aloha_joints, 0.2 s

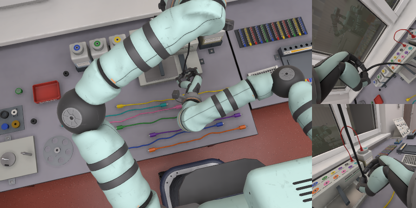R joints 83 14 -93 95 144 136 -43, 518 45 882, 77 36 -53, 42 -91 0, 5, tips 14 27 90, 15 52 91, 5 37 62. L joints 112 48 -56 91 126 -144 111, 531 115 1225, 0 25 -97, -100 -1 -1, 0, tips 14 -31 90, 16 -46 92, 6 -38 53. Torso joints 225. Base. Camera 190 215 1801, 25 -6 -97, -22 -98 0
[1.957, 0.835, -0.970, 1.591, 2.202, -2.513, 1.942, 0.00, 0.014, -0.031, 0.090, 0.016, -0.046, 0.092, 0.006, -0.038, 0.053, 1.454, 0.246, -1.621, 1.666, 2.518, 2.379, -0.747, 0.06, 0.014, 0.027, 0.090, 0.015, 0.052, 0.091, 0.005, 0.037, 0.062, 0.225, 0.000, 0.000, 0.000]

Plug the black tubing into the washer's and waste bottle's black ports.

[1.957, 0.836, -0.970, 1.592, 2.202, -2.513, 1.942, 0.00, 0.015, -0.036, 0.088, 0.017, -0.041, 0.090, 0.006, -0.038, 0.053, 1.449, 0.244, -1.612, 1.653, 2.521, 2.364, -0.749, 0.07, 0.014, 0.027, 0.090, 0.015, 0.052, 0.091, 0.005, 0.036, 0.062, 0.225, 0.000, 0.000, 0.000]
